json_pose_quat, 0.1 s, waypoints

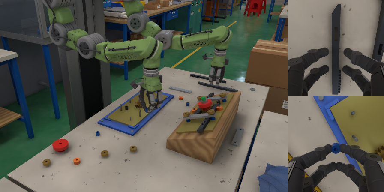R 544 -54 73, 1 1 -100, -99 12 -1, 10, tips 18 -13 146, 18 13 146, -18 6 143, -18 -6 143. L 507 458 40, 0 0 -100, -31 95 0, 26, tips 18 21 146, 18 -21 147, -18 -21 146, -18 21 146. Base. Camera 1236 -672 598, -68 57 -45, 64 77 0
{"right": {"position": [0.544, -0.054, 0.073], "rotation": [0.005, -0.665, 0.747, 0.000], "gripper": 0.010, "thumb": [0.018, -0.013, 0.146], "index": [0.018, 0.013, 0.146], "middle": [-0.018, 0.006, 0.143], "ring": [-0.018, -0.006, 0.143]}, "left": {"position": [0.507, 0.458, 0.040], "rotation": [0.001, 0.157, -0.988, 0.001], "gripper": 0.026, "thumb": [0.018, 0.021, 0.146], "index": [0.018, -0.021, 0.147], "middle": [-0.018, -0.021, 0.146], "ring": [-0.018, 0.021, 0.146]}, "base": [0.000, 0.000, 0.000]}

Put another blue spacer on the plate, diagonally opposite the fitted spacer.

{"right": {"position": [0.515, -0.069, 0.084], "rotation": [-0.001, -0.412, 0.911, 0.001], "gripper": 0.000, "thumb": [0.018, -0.002, 0.141], "index": [0.018, -0.004, 0.138], "middle": [-0.018, -0.004, 0.138], "ring": [-0.018, 0.004, 0.138]}, "left": {"position": [0.508, 0.458, 0.040], "rotation": [-0.001, 0.161, -0.987, 0.001], "gripper": 0.025, "thumb": [0.018, 0.020, 0.145], "index": [0.018, -0.020, 0.145]}, "base": [0.000, 0.000, 0.001]}
